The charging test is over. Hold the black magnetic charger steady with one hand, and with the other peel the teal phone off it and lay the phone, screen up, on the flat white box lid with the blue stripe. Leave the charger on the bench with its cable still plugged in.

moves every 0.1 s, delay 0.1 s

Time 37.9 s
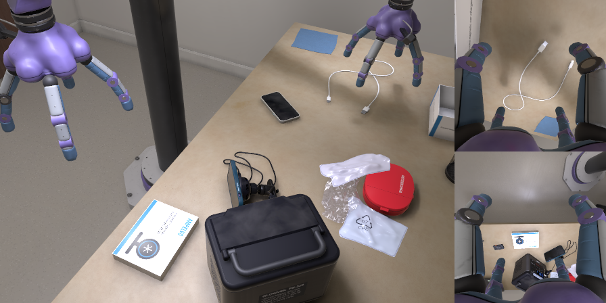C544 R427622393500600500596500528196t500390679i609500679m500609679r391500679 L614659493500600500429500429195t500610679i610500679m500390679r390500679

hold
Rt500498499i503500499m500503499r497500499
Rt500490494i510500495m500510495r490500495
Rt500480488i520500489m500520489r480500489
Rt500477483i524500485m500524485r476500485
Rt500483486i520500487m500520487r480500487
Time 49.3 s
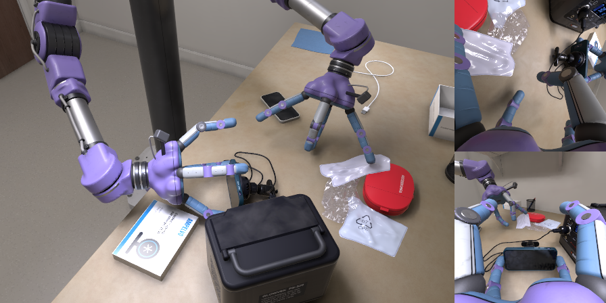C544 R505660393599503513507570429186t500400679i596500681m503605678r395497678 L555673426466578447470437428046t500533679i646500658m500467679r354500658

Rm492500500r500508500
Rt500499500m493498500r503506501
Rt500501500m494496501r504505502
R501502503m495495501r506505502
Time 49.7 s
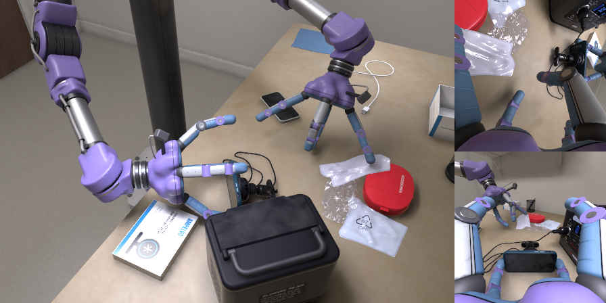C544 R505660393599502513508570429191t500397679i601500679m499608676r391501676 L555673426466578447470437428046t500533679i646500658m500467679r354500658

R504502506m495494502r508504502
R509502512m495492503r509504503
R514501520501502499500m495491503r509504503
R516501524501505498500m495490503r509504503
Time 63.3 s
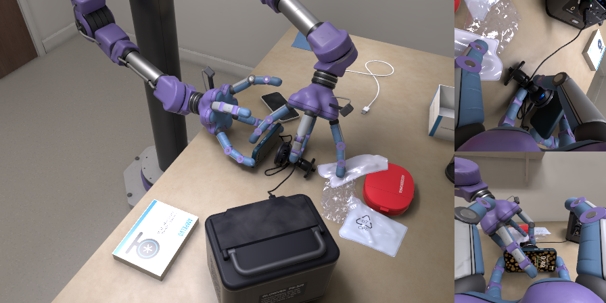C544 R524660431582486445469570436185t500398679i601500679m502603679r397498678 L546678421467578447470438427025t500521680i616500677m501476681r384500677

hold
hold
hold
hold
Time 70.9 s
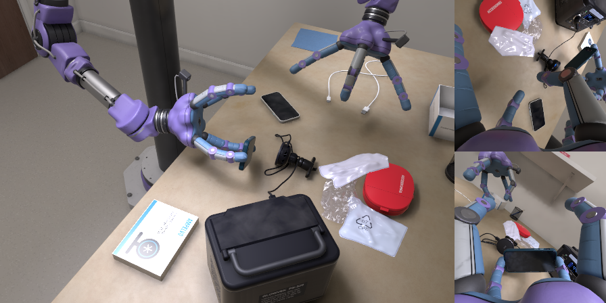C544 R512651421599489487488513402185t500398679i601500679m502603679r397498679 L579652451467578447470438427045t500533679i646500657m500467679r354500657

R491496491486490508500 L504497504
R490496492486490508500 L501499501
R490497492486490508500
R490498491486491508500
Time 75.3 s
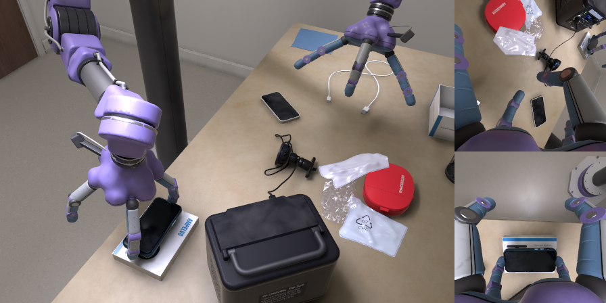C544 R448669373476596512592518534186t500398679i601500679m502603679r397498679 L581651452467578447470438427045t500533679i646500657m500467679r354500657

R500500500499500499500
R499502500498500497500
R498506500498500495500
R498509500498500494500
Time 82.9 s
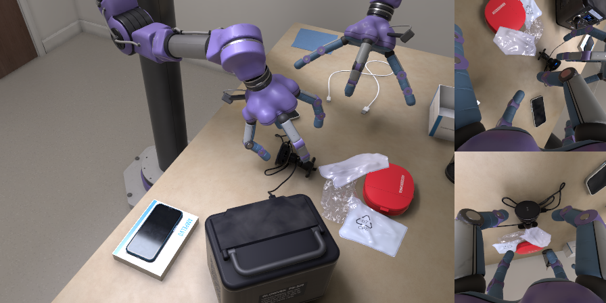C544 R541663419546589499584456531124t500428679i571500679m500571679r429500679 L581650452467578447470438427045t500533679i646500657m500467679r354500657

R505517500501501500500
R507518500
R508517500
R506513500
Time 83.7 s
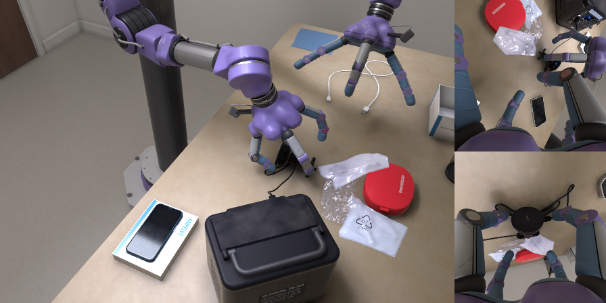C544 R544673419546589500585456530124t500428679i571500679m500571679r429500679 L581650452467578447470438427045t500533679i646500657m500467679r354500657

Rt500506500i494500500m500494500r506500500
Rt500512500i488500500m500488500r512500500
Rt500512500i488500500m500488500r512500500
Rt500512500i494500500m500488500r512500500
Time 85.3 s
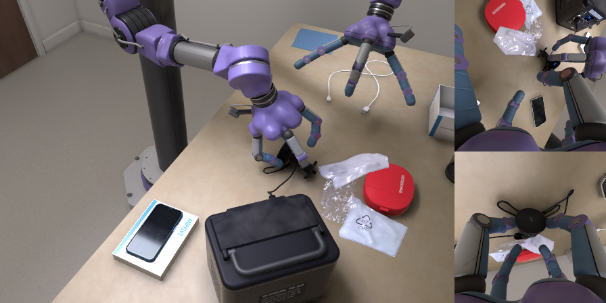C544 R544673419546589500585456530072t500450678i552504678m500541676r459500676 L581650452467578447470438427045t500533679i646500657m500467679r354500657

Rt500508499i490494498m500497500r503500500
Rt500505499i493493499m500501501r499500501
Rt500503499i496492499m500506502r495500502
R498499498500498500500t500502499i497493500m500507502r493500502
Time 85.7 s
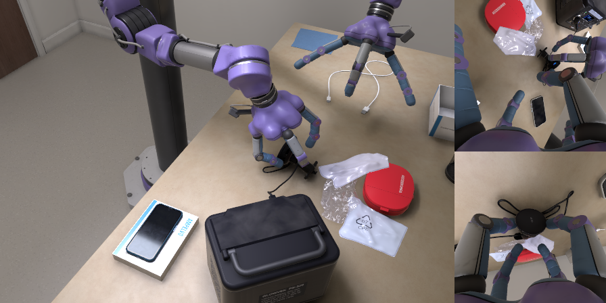C544 R544673419546589500585456530068t500451679i552505678m500538676r462500676 L581650452467578447470438427045t500533679i646500657m500467679r354500657

R495500496500496500500t500501500i498493500m500506502r493500502
R490500492500494500500i498495500m500505501
R487500489500491500500r497500501
R485500486500489500500r498500500
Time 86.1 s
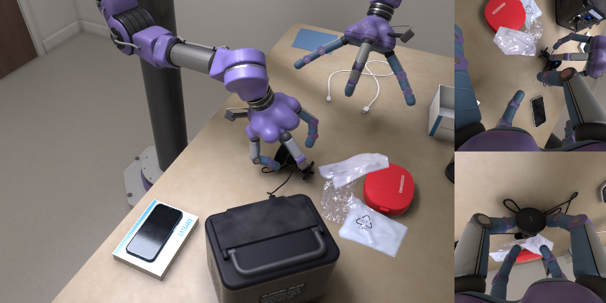C544 R542673417546589503582456536077t500449679i554502679m500545678r455500678 L581650452467578447470438427045t500533679i646500657m500467679r354500657

R484500486500489500500i497497499
R483500486500489500500i496497499
R484500486500489500500t500503499i495497499m500499500r501500500
R484500487500489500500t500504498i493497498m500497499r503500499
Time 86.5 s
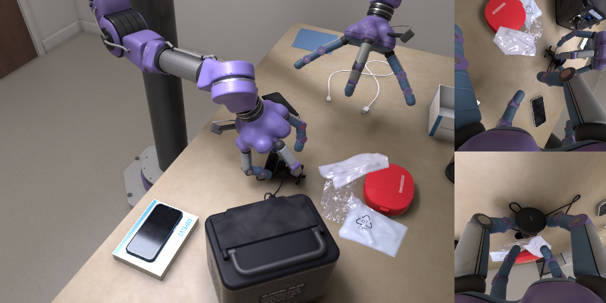C544 R534673411545588511574456550078t500450679i555502679m500547678r454500678 L581650452467578447470438427045t500533679i646500657m500467679r354500657

R484500487500489500500i492496498
R484500487500489500500t500504499m500497499r503500499
R485500486500489500500t500506499i491496498m500496499r504500499
R484500486500489500500t500508498i489496497m500494498r506500498
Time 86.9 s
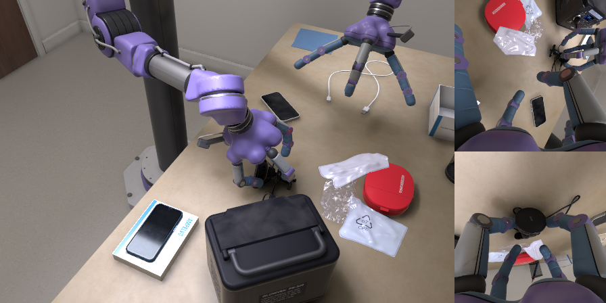C544 R527673405543588519565455562074t500450679i554503679m500543677r457500677 L581650452467578447470438427045t500533679i646500657m500467679r354500657

R484500487500489500500t500507498i489495498m500495499
R485500487500489501500t500505499i492494498m500499500r501500500
R487500488500490501500t500503499i494494499m500503501r497500501
R490499491500493500500t500502500i496494500m500505502r495500502
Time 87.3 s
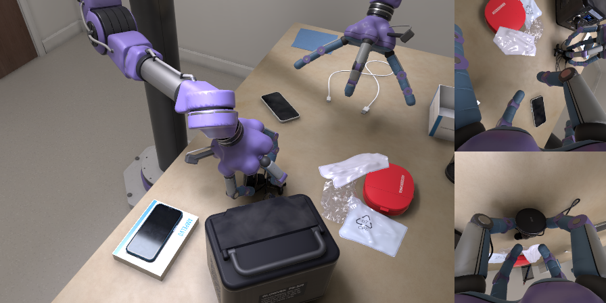C544 R521673400539588525554455571070t500451679i553504678m500540676r461500676 L581651452467578447470438427045t500533679i646500657m500467679r354500657

R493499494499496500500t500502500i497494500m500506502r494500502
R497500498t500502499i498495499
Rt500502499i497497499m500504501r496500501
R500500500i497498499
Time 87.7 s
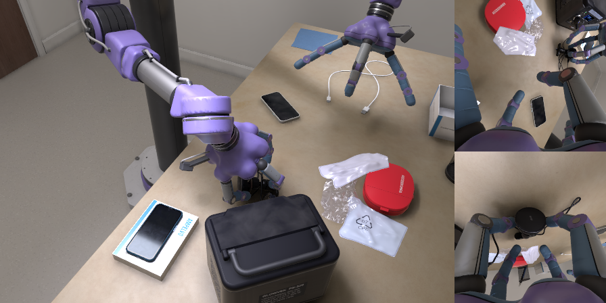C544 R519673399538589526552456573077t500449679i555502679m500546678r455500678 L581650452467578447470438427045t500533679i646500657m500467679r354500657

Rt500503499i495497499m500499500r501500500
Rt500504499i494498499m500497499r503500499
Rt500501500i498499500m500499500r501500500
Rt500499500i501500500m500502500r498500500
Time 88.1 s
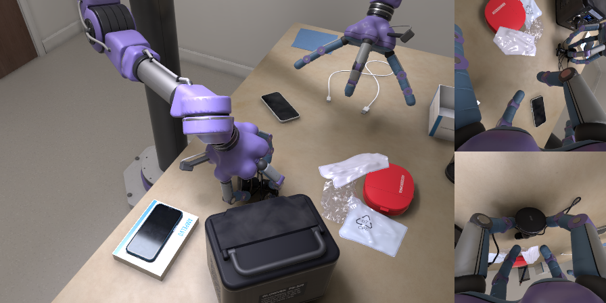C544 R519673399538589526552456573076t500450679i555502679m500545678r456500678 L581650452467578447470438427045t500533679i646500657m500467679r354500657

Rt500496500i504500500m500505500r495500500
Rt500494500i505500500m500507500r493500500
Rt500482500i517498500m500520501r480500501
Rt500482500i517498500m500522501r477500501
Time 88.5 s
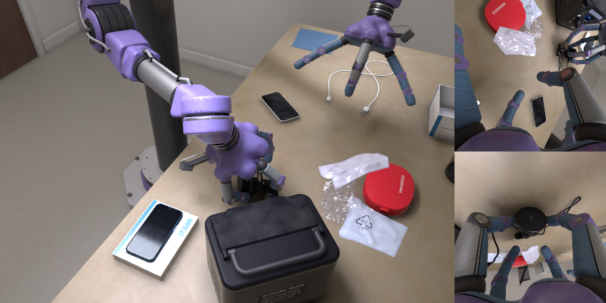C544 R519673399538589526552456573086t500445679i559502679m500550678r450500678 L581650452467578447470438427045t500533679i646500657m500467679r354500657

Rt500487500i511498500
hold
Ri499500500
hold
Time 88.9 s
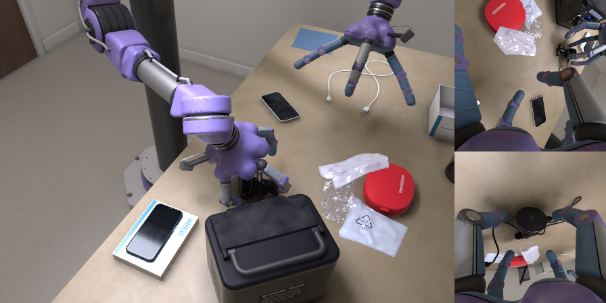C544 R519673399538589526552456573122t500429679i572500679m500570679r430500679 L581650452467578447470438427045t500533679i646500657m500467679r354500657

Rm500501500
hold
hold
R500494500
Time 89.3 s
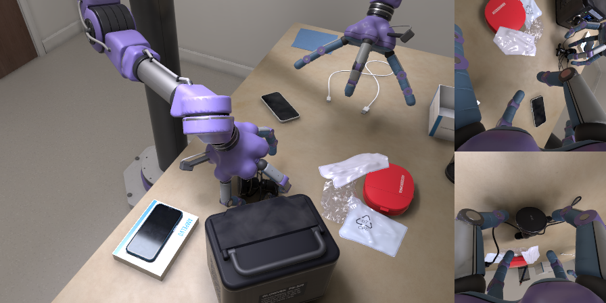C544 R519673399538589526552456573123t500429679i571500679m500571679r429500679 L581650452467578447470438427045t500533679i646500657m500467679r354500657

R499485501
R498472501
R496463503
R494457506
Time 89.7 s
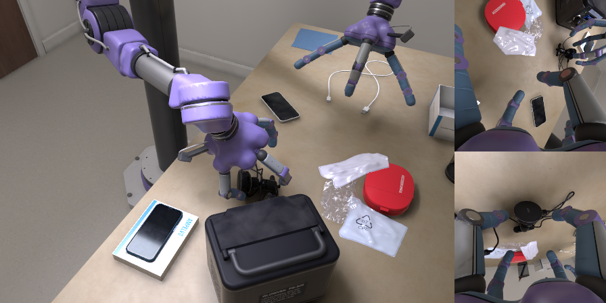C544 R518665399539589526552456573123t500429679i571500679m500571679r429500679 L581650452467578447470438427045t500533679i646500657m500467679r354500657

R491457509501499500500
R491464509
R491474509
R494486507
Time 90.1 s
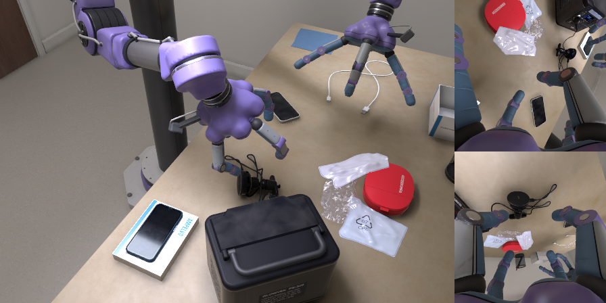C544 R515647403539589526552456574123t500429679i571500679m500571679r429500679 L581650452467578447470438427045t500533679i646500657m500467679r354500657

R497494503
R499498500
hold
hold
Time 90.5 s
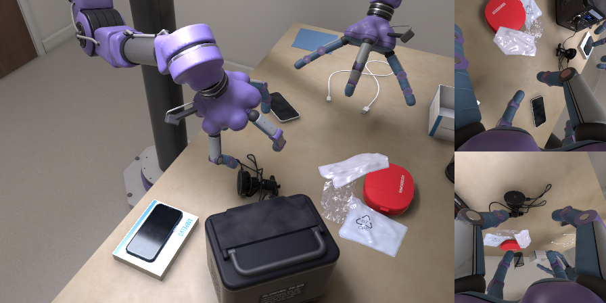C544 R514645404538588527551456573123t500429679i571500679m500571679r429500679 L581650452467578447470438427045t500533679i646500657m500467679r354500657

R500500500
hold
hold
hold
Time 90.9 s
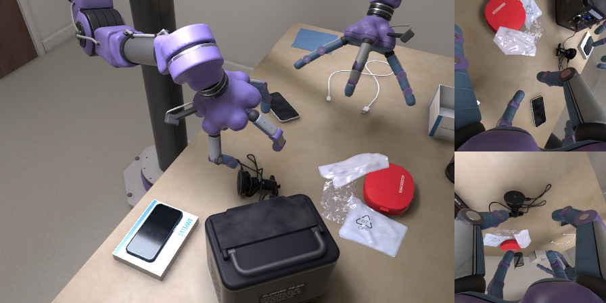C544 R514645404538588527551456573123t500429679i571500679m500571679r429500679 L581650452467578447470438427045t500533679i646500657m500467679r354500657

hold
hold
hold
hold
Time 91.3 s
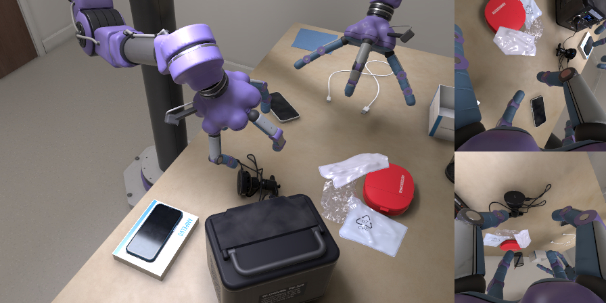C544 R514645404538588527551456573123t500429679i571500679m500571679r429500679 L581650452467578447470438427045t500533679i646500657m500467679r354500657

hold
hold
hold
hold
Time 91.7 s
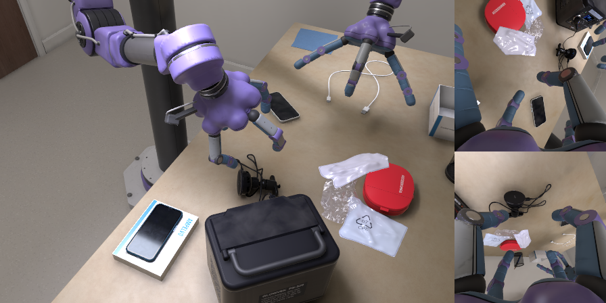C544 R514645404538588527551456573123t500429679i571500679m500571679r429500679 L581650452467578447470438427045t500533679i646500657m500467679r354500657

hold
hold
hold
hold
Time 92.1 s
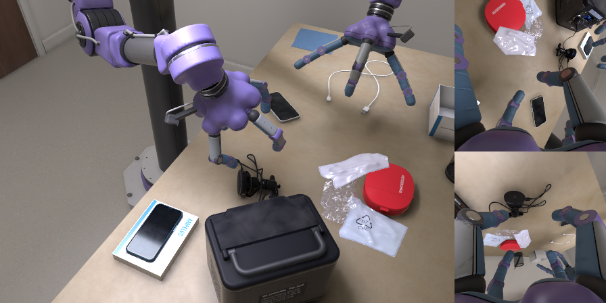C544 R514645404538588527551456573123t500429679i571500679m500571679r429500679 L581650452467578447470438427045t500533679i646500657m500467679r354500657

done
